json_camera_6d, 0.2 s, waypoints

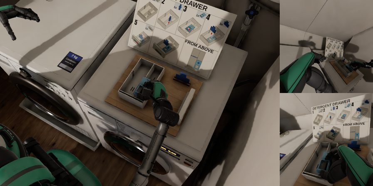R 11 -11 1007, -62 1 79, 50 -76 41, 20, tips 15 23 124, 16 71 125, 6 45 63, -10 43 56, -22 42 51. L -450 -257 983, 72 69 11, -65 72 -23, 96, tips 15 12 123, 21 -106 124, 4 -106 125, -13 -107 122, -28 -104 102. Base. Camera 978, -2 -48 -88
{"right": {"position": [0.011, -0.011, 1.007], "rotation": [-0.604, -0.646, -0.467, 0.502, -0.764, 0.405], "gripper": 0.020, "thumb": [0.015, 0.023, 0.124], "index": [0.016, 0.071, 0.125], "middle": [0.006, 0.045, 0.063], "ring": [-0.010, 0.043, 0.056], "little": [-0.022, 0.042, 0.051]}, "left": {"position": [-0.450, -0.257, 0.983], "rotation": [0.238, -0.097, -0.966, -0.653, 0.720, -0.234], "gripper": 0.096, "thumb": [0.015, 0.012, 0.123], "index": [0.021, -0.106, 0.124], "middle": [0.004, -0.106, 0.125], "ring": [-0.013, -0.107, 0.122], "little": [-0.028, -0.104, 0.102]}, "base": [0.000, 0.000, 0.000]}

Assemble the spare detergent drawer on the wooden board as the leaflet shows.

{"right": {"position": [0.011, -0.008, 1.012], "rotation": [-0.603, -0.648, -0.465, 0.505, -0.761, 0.406], "gripper": 0.004, "thumb": [0.016, 0.040, 0.120], "index": [0.017, 0.056, 0.121], "middle": [0.006, 0.045, 0.063], "ring": [-0.010, 0.043, 0.056], "little": [-0.022, 0.042, 0.051]}, "left": {"position": [-0.450, -0.257, 0.983], "rotation": [0.238, -0.097, -0.966, -0.653, 0.720, -0.233], "gripper": 0.096, "thumb": [0.015, 0.012, 0.123], "index": [0.021, -0.106, 0.124], "middle": [0.004, -0.106, 0.125], "ring": [-0.013, -0.107, 0.122], "little": [-0.028, -0.104, 0.102]}, "base": [0.000, 0.000, 0.000]}
